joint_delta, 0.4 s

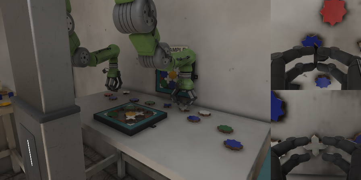R joints -6 10 22 60 143 112 55, 532 -150 37, -1 0 -100, -8 100 0, 22, tips 18 -19 130, 18 18 130, -18 19 131, -18 -19 131. L joints 16 -13 34 78 42 -122 -143, 433 301 60, 0 1 -100, 98 18 0, 3, tips 18 9 130, 18 -10 130, -18 -10 130, -18 9 131. Torso joints 842. Base. Camera -309 -590 362, 70 66 -25, 68 -73 -1

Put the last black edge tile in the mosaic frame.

R502514492468520457517499t500501500i500500500m500500500r500500500 L395346512646513485586497t500494496i500509495m500510494r500489493
